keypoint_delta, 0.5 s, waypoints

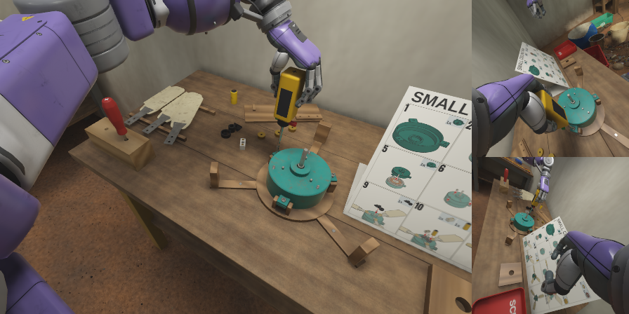R 478 169 55, 0 100 0, -34 0 94, 16, tips 17 25 106, 17 69 108, 6 44 74, -10 40 66. L 114 265 420, -3 100 -4, -89 -1 45, 36, tips 7 -19 124, 22 -69 125, 5 -71 126, -12 -68 123. Base. Head 32 47. Camera 491, 0 73 68, 100 0 0

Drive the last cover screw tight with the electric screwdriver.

R500500500502501496499501505t500500500i500500500m500500500r500500500 L496500502526500456498499545t507476494i499510497m499508497r501505498 B500500500
